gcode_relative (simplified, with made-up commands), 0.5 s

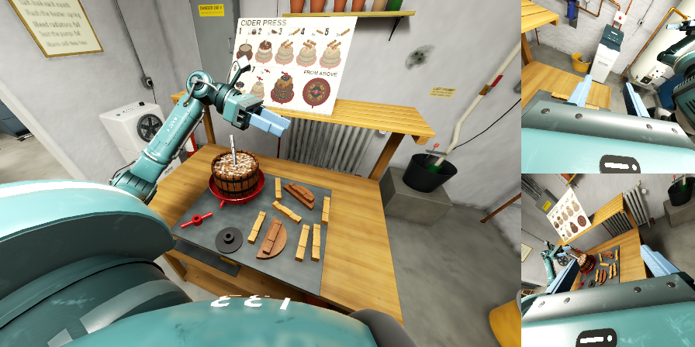R 236 -302 524, 82 46 -33, 32 -86 -39, 110. L 441 198 408, 15 -95 -29, -96 -20 17, 56. Base. Head 32 40. Camera 101 45 583, 65 40 -65, 53 -85 0

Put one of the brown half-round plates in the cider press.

T2 G91 G1 X-12.8 Y-5.5 Z-58.2 A13.5 B12.6 C10.2 S34.8
